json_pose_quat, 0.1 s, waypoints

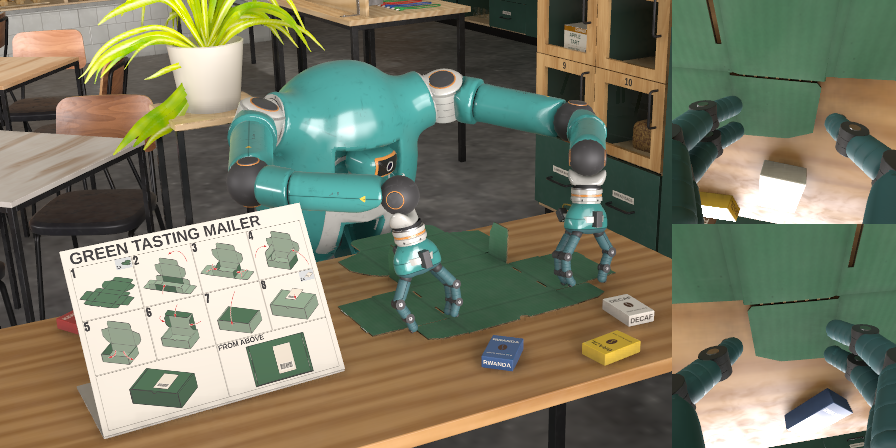R 652 -130 811, 21 14 -97, -3 99 14, 66, tips 0 -42 145, 12 41 147, -12 41 147. L 652 220 810, 19 -14 -97, 2 99 -14, 65, tips 0 42 146, 12 -40 146, -12 -41 147. Base. Camera 2121 -964 1608, -86 38 -34, 42 90 -5
{"right": {"position": [0.652, -0.130, 0.811], "rotation": [0.104, -0.008, 0.992, 0.071], "gripper": 0.066, "thumb": [0.000, -0.042, 0.145], "index": [0.012, 0.041, 0.147], "middle": [-0.012, 0.041, 0.147]}, "left": {"position": [0.652, 0.220, 0.810], "rotation": [0.098, 0.004, 0.993, -0.070], "gripper": 0.065, "thumb": [0.000, 0.042, 0.146], "index": [0.012, -0.040, 0.146], "middle": [-0.012, -0.041, 0.147]}, "base": [0.000, 0.000, 0.000]}

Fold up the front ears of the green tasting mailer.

{"right": {"position": [0.653, -0.129, 0.798], "rotation": [0.105, -0.008, 0.992, 0.071]}, "left": {"position": [0.652, 0.220, 0.798], "rotation": [0.099, 0.005, 0.993, -0.070], "index": [0.012, -0.041, 0.146], "middle": [-0.012, -0.041, 0.146]}}
